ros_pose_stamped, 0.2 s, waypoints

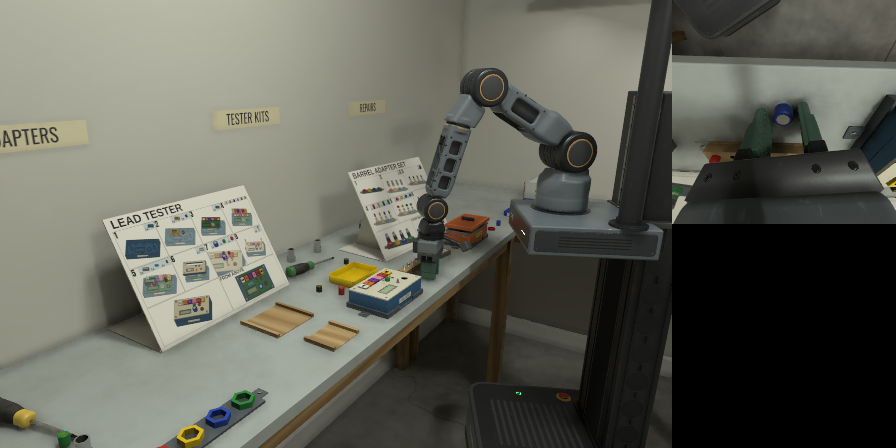R 424 130 18, -2 0 -100, 25 97 0, 34. Base. Camera 479 1469 540, 15 -95 -28, -99 -16 -1
pose: {position: {x: 0.4240, y: 0.1296, z: 0.0176}, orientation: {x: -0.126, y: -0.992, z: 0.001, w: 0.007}}
gripper: {position: 0.0338}
base: {forward: 0.0000, left: 0.0000, turn_left: 0.000}

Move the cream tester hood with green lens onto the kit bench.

pose: {position: {x: 0.4247, y: 0.1309, z: 0.0415}, orientation: {x: -0.126, y: -0.992, z: 0.001, w: 0.007}}
